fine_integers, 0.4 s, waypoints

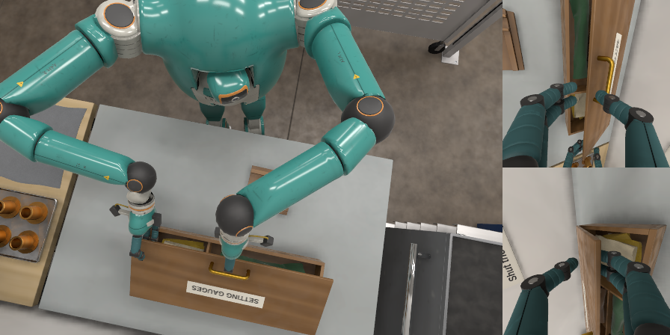R 579 -234 1024, 74 -18 -65, -63 16 -76, 23, tips 0 -21 146, 12 20 147, -12 20 147. L 588 7 1082, 37 -9 -92, 90 -22 38, 27, tips 0 22 145, 12 -21 147, -12 -22 147. Base. Camera 502 54 1804, -17 1 -99, 5 100 0
57931,-23398,102375,-15091,19406,-8927,2314,0,-2064,14555,1152,1960,14655,-1151,1960,14702,58791,746,108245,22190,17328,3461,2685,0,2248,14541,1152,-2139,14661,-1152,-2154,14654,0,0,0

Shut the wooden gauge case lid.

57768,-23378,102245,-15022,19338,-8983,2029,0,-2028,14601,1151,1654,14560,-1151,1663,14502,59234,681,108243,22294,17404,3374,2122,0,1798,14441,1151,-1739,14611,-1151,-1804,14604,-9,0,1
